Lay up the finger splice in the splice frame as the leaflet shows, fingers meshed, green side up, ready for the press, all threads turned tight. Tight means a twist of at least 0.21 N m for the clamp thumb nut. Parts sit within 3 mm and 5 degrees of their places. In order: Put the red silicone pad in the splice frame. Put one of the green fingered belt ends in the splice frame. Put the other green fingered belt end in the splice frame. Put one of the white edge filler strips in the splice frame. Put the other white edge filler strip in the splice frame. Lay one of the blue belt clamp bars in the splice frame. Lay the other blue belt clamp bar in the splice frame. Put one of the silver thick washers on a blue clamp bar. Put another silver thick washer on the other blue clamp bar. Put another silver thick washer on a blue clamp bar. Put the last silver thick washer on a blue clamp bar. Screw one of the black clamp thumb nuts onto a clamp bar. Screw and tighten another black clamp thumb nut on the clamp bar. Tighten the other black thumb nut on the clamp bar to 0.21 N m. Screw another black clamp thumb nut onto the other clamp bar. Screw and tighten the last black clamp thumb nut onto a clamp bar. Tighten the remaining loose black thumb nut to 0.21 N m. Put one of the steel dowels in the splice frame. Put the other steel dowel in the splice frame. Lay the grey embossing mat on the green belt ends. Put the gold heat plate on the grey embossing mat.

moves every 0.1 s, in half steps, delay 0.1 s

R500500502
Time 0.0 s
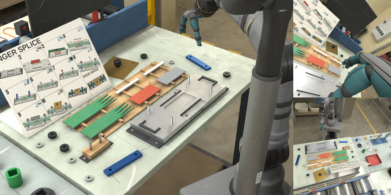C535 R532657546500600500453500588081t513490603i518589604m503590605e575626453

B502497504
B508488516
B517477531
B525467544
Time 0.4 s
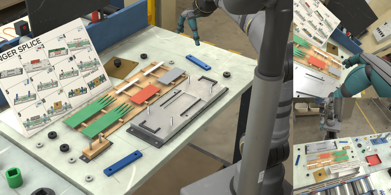C535 R530657548500600500450500586081t513490603i518589604m503590605e576626455

B532459555
B536454562
B538452565
B537453564
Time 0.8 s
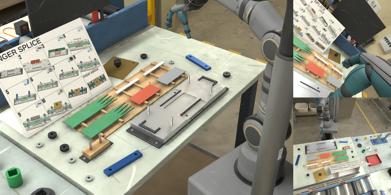C535 R522657560500600500436500577081t513490603i518589604m503590605e581626474

B533457559
B528463550
B521472537
B512483522
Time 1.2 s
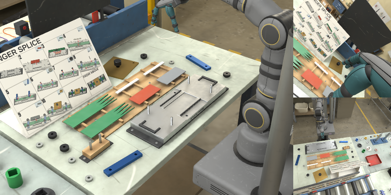C535 R512657569500600500424500566081t513490603i518589604m503590605e585626495

hold
hold
hold
hold
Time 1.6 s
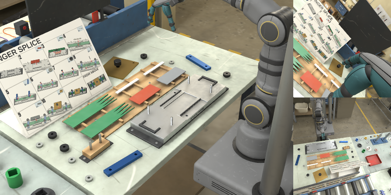C535 R510657569500600500423500564081t513490603i518589604m503590605e585626500

hold
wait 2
R499506502e500508500
R499522502e500522500
R499540502e500538500
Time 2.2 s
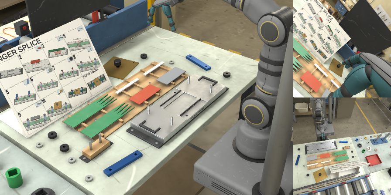C535 R510657570500600500423500564081t513490603i518589604m503590605e585627500

R499558502e501550498
R501566503e501556498
R501566503e501558498
R502560501e501558498
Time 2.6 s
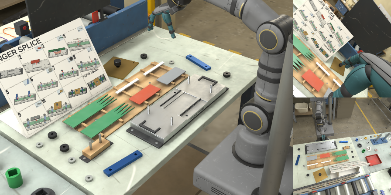C535 R510666570500600500423500564081t513490603i518589604m503590605e585635499

R500556500e500558500
R500544500e499558502
R499528502
hold
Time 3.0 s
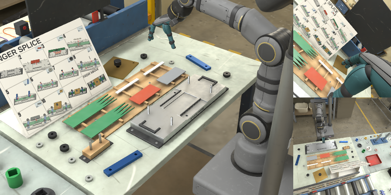C535 R510674570500600500423500564081t513490603i518589604m503590605e585642499

hold
hold
hold
hold
Ri501500500
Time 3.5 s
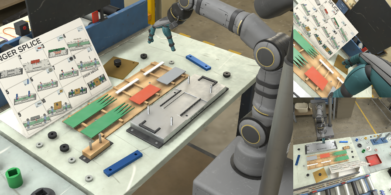C535 R510676570500600500423500564081t513490603i519589604m504590605e585645500

Rm501500500
Ri502500500m502500500
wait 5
R494516506t500504501i500493501m500495500
R488536512
R478572522t500504501i500493501m500495500
